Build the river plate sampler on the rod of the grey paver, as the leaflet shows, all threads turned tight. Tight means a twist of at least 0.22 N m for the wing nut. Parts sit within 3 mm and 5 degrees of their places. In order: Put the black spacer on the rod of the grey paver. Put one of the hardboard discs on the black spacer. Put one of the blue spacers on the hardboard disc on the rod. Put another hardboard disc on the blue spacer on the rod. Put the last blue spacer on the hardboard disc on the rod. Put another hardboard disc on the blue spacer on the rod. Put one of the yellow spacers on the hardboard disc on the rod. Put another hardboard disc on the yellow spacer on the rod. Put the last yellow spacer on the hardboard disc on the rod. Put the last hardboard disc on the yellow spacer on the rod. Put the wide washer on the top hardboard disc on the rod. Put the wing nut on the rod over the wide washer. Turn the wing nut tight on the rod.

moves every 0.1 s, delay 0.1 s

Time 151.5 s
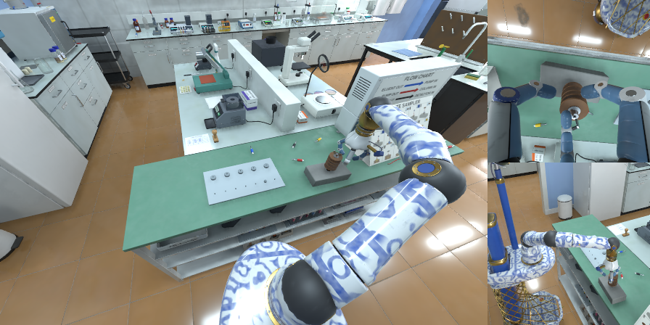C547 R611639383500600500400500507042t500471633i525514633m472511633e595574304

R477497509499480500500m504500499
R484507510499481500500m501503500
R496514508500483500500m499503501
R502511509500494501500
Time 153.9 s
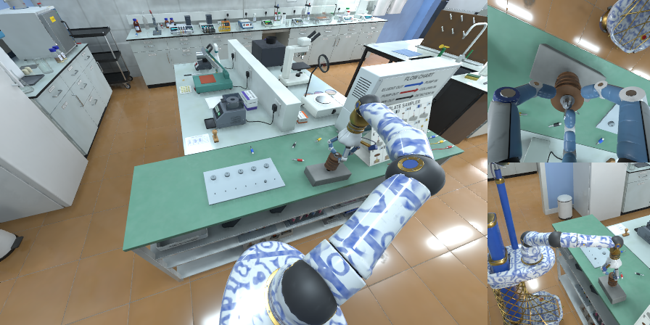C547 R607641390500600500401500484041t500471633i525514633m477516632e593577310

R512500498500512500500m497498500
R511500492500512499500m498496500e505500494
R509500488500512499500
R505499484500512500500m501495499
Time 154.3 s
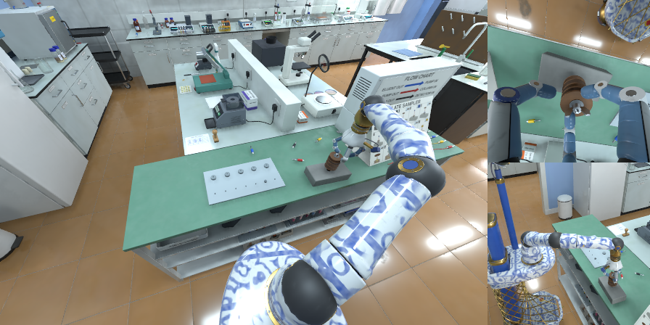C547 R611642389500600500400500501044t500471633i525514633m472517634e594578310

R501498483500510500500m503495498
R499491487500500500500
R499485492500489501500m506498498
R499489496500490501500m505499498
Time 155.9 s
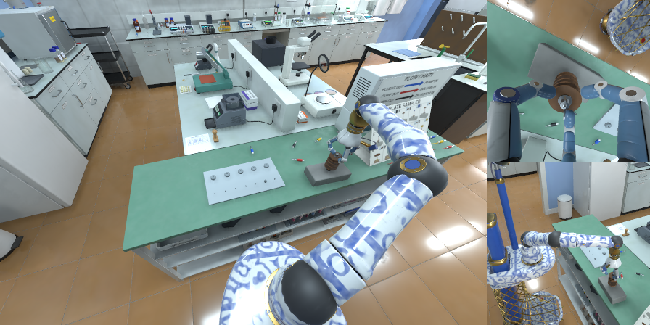C547 R606641389500600500402500480041t500471633i525514633m476516632e593577309

R512500502500512500500m498498500e501506503
R512500498500511499500e503504499
R511500492500512499500m499496500
R508500488500512500500m500495500
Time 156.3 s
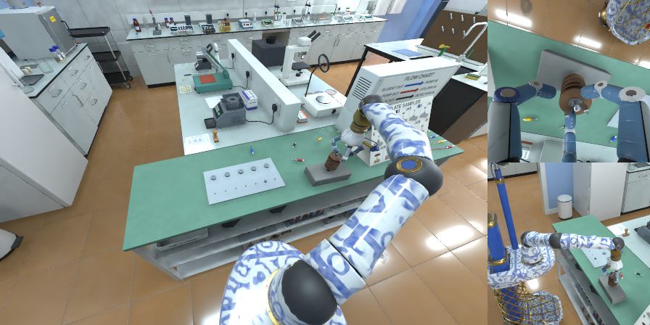C547 R610641390500600500400500497043t500471633i525514633m474518633e593578310

R504500485500512500500m501494499
R501498484500510500500m503495499
R499491487500499500500m505496498
R497485493500487500500
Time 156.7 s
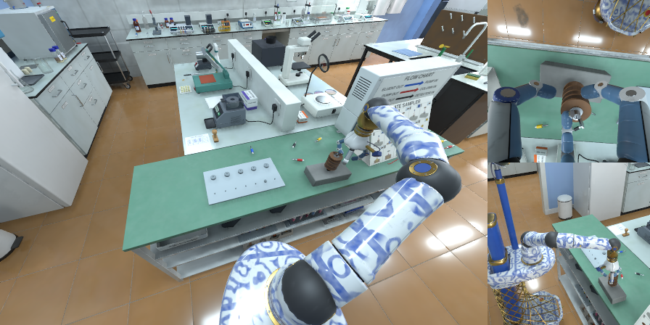C547 R611641384500600500401500512044t500471633i525514633m471513634e595575305

R486489502500482501500
R477497509499480501500m503500499
R484508510499480500500m501503500
R496514508500483500500m499503501
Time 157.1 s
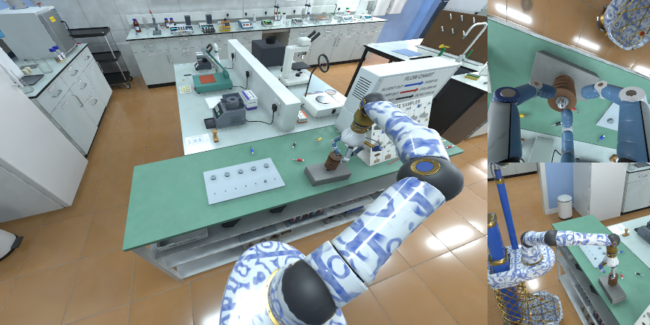C547 R605638385500600500401500484040t500471633i525514633m476511632e594573305

R502511508500494500500
R503504510500506500500
R506500509500511500500
R509500506501511500500
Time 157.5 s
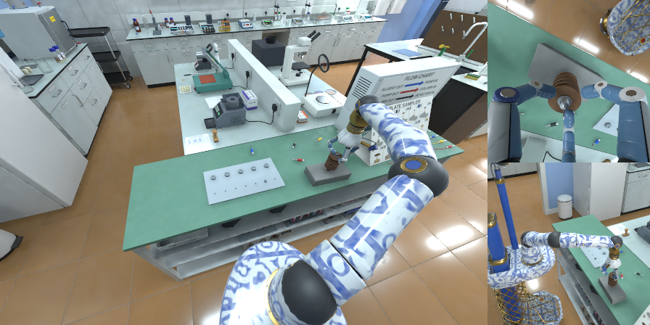C547 R606641389499600500402499481041t500471633i525514633m476515633e594577309

R511500502501512499500
R512500498500512499500e503503499
R511500493500512500500
R509500489500512500500m499495499
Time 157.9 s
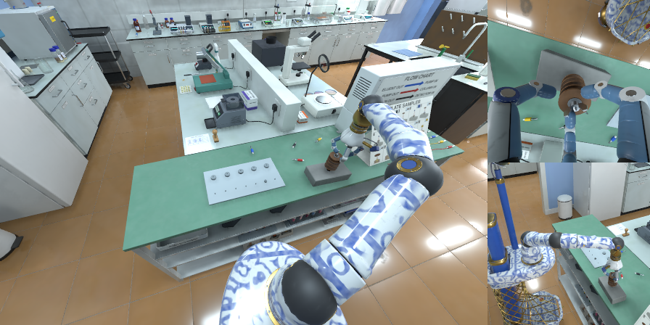C547 R610642390500600500400500497043t500471633i525514633m474518634e593578310

R505500485500512500500
R501498483500510500500m503495498
R500491486500499500500m505496498
R497485493500488500500m506497498
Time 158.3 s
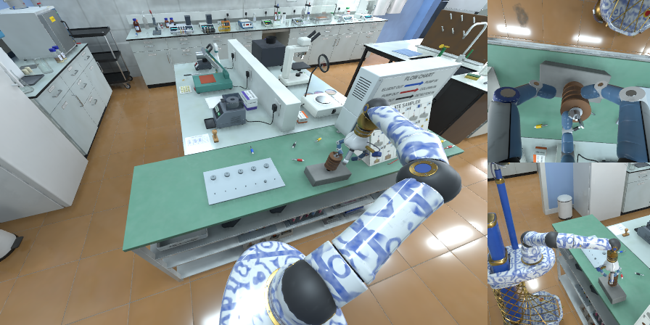C547 R611641384500600500401500511044t500471633i525514633m470513634e595575305

R486489502500482500500m506498498
R477497509499481500500
R484507510499481500500m500503500
R496514508500483500500
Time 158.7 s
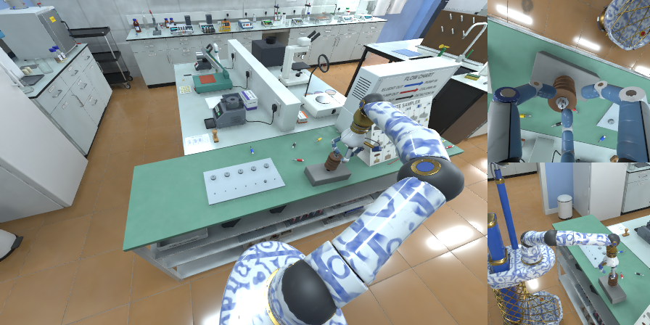C547 R605638385500600500401500485040t500471633i525514633m476511632e594573305

R502511508500493501500m499503501
R503504511500505500500
R506501510500511500500e497509510
R509500506501512500500m499500500e499506506
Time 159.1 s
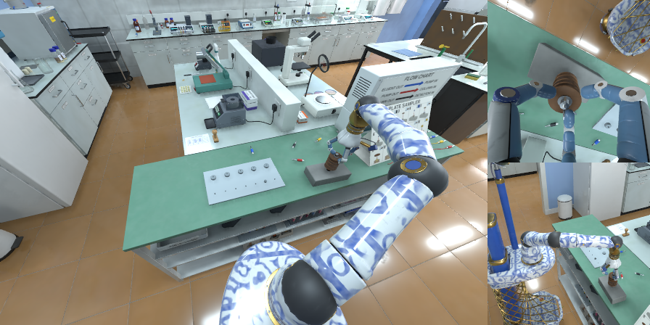C547 R606642389500600500402500480041t500471633i525514633m477515632e594577309

R511500502501512499500e501504502
R512500498500512499500e502502499
R511500493500512500500m498496500
R509500488500512500500m499495500
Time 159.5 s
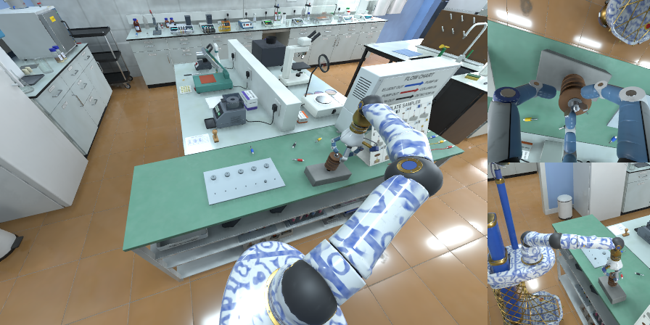C547 R610642390500600500400500497043t500471633i525514633m474518633e594579310

R505500484500512500500m500494500
R501498483500510500500m502495499
R500491487500499500500m504496498
R499485492500489500500m506497498
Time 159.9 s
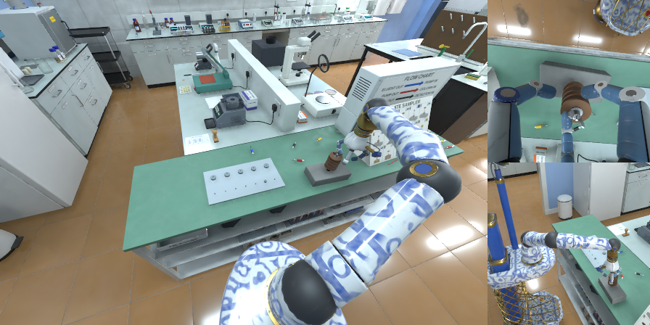C547 R611642384500600500401500511044t500471633i525514633m469513634e595576305

R498489496500490501500m506498498
R499496498m505499499
Rm501503500
hold
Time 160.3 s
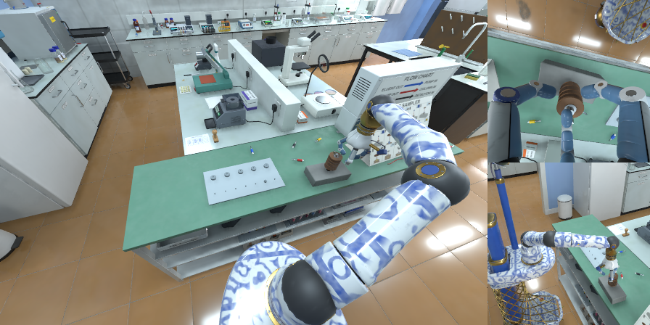C547 R611638383500600500400500500040t500471633i525514633m476510632e596574303

R498500502500499500500t500503500i497499500m503501501
R488499515500492499500t500506500i495497500m504499501
R479498526499484499500m504498500
R483499520499476500500t500504500i495497500m505498500
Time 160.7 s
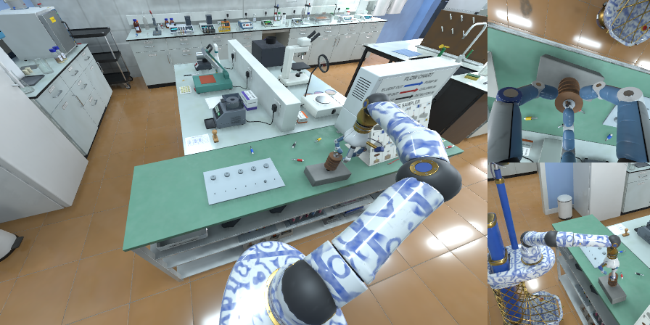C547 R607637387500600500400500492034t500475633i522513633m478512633e594574305

R494500508500471500500t500503500i495497500m505497500
R500500500501470500500t500503500m504498500e504505499
R499500500500471500500t500503500
R501502500500474500500t500500499i498499499m502499499
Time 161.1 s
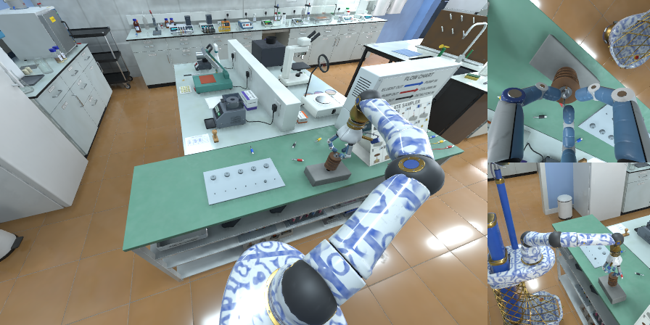C547 R605637390500600500413500451023t500479633i517510633m483510633e593577310

R501505500500478500500t500503498i494497497m506497497
R502510500500481500500t500500499i499499499m501499499
R501512500500485500500t500503499i497498498m503498498
R500508500500500500500t500501501i503502501m497501501e504505499
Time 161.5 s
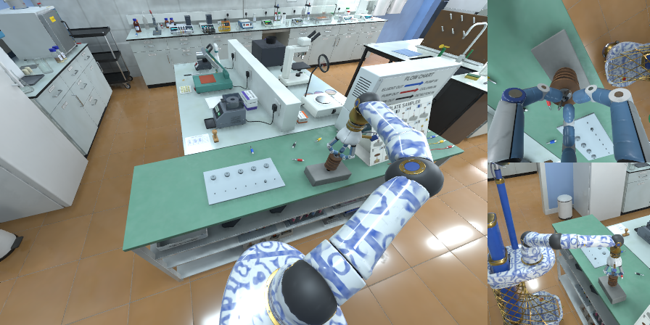C547 R605640390500600500433500426017t500481631i513508631m486508631e594579310

R499502500500516500500e501502499
R498500500500524500500i503502502
R497500500500526500500m498502502
R498500500500526500500
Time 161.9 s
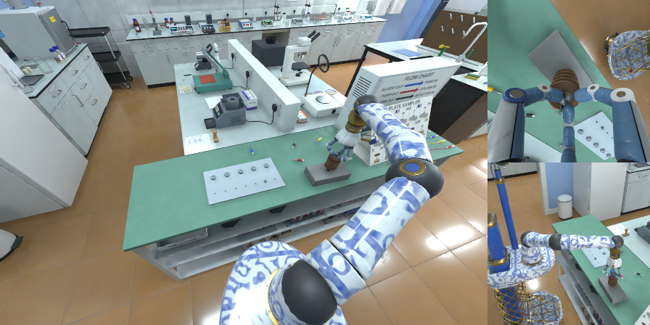C547 R605642390500600500417500444019t500482632i516509632m485508631e594580310

R498500500501525500500m497502502
R498500500501525500500m497501502
R498499500500525500500m499500501
R498499500500525500500
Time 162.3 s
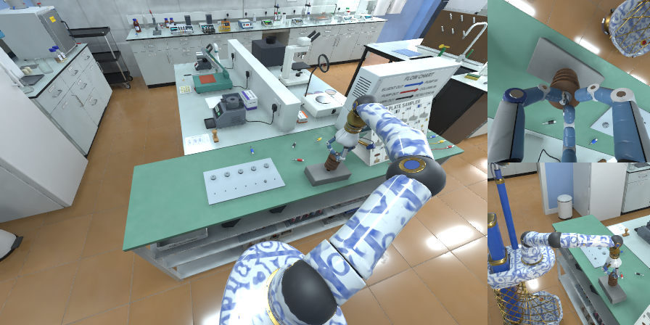C547 R604642390500600500402500479021t500481633i516509633m484510633e593577310

R499500500500525500500e499499501
R499500500500525500500m499498500
R498500501500525500500
R498499501500525500500
